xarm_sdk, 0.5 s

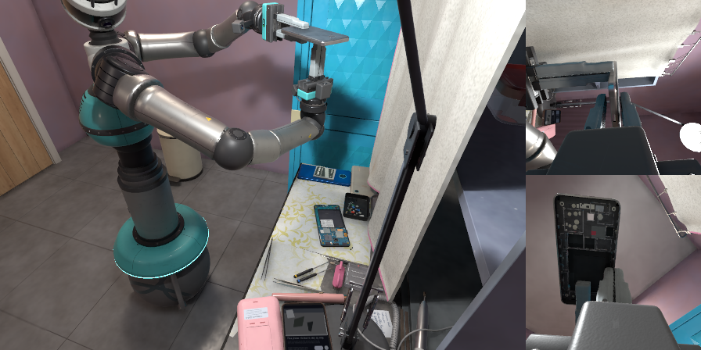R 447 -313 1101, 0 0 100, 99 11 0, 1. L 408 -298 1109, 11 -99 -3, 0 -3 100, 18. Camera 19 -903 1246, 35 72 -60, 90 -44 -1
right.set_servo_cartesian([446.6, -312.5, 1101.2, 0.0, -0.1, -83.8])
right.set_gripper_position(7)
left.set_servo_cartesian([408.0, -297.7, 1109.4, 91.9, -0.1, 6.2])
left.set_gripper_position(193)

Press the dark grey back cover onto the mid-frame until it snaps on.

right.set_servo_cartesian([446.7, -312.4, 1101.3, 0.0, -0.1, -83.8])
right.set_gripper_position(0)
left.set_servo_cartesian([402.4, -242.0, 1115.1, 90.6, -0.3, 6.2])
